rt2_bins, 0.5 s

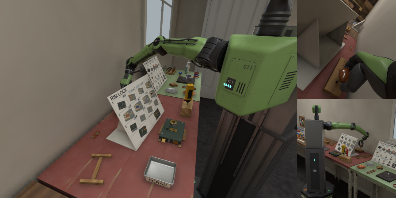R 298 -644 116, 0 -1 -100, 73 68 -1, 43, tips 15 17 124, 24 75 125, 6 75 125, -10 42 56. Base. Camera 572 261 550, -40 -80 -45, -90 43 3

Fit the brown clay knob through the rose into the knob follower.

0 128 127 132 130 128 128 178 128 128 128 128 128 128 128 128 128 128 128 128 128 128 128
